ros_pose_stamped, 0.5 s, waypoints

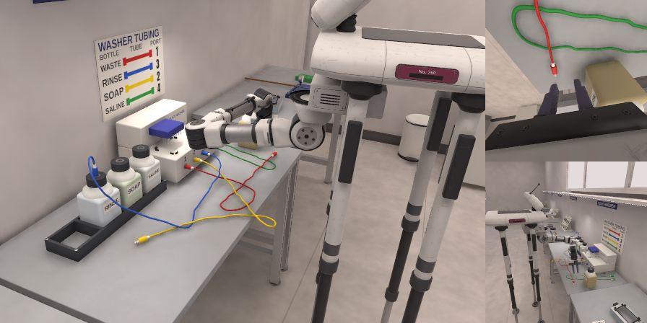R 442 -444 104, -5 -43 -90, 99 -11 0, 31. Base. Camera 157 1217 823, 20 -87 -45, -97 -25 4
pose: {position: {x: 0.4424, y: -0.4435, z: 0.1038}, orientation: {x: 0.727, y: 0.649, z: -0.166, w: 0.150}}
gripper: {position: 0.0306}
base: {forward: 0.0000, left: 0.0000, turn_left: 0.000}

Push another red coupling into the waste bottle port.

pose: {position: {x: 0.4085, y: -0.4645, z: 0.0920}, orientation: {x: 0.789, y: 0.557, z: -0.209, w: 0.151}}
gripper: {position: 0.0336}
base: {forward: 0.0002, left: -0.0001, turn_left: 0.000}
